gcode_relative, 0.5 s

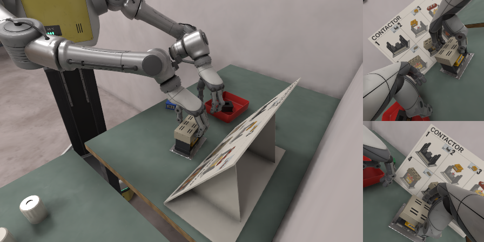R 706 237 80, -3 5 -100, 89 45 0, 51, tips 13 15 134, 25 83 136, 7 83 135, -11 84 131. L 624 372 74, 0 0 -100, -100 -7 0, 59, tips 12 -13 134, 26 -88 136, 7 -88 135, -11 -44 71. Camera 1140 -105 515, -66 46 -60, 55 84 4

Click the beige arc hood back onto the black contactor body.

T1 G91 G1 X0.2 Y-0.3 Z-4.9 A-0.8 B-0.4 C0.0 S36.3
T1 M100 (thumb) 1.0 0.0 0.0
T2 G91 G1 X0.0 Y0.0 Z0.0 A0.0 B0.0 C0.0 S58.8
